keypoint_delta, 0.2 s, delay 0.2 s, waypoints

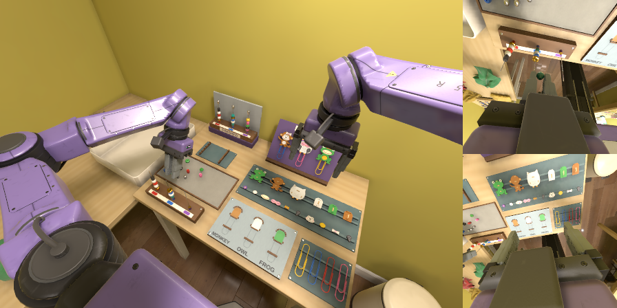R 199 367 313, 0 100 0, 85 0 -53, 94. L -184 503 385, -21 91 -36, 86 -1 -51, 16. Base. Camera 654, 0 74 68, 100 0 0

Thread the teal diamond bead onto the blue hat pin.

R500500500 L483501496494499501502498496 B500500500
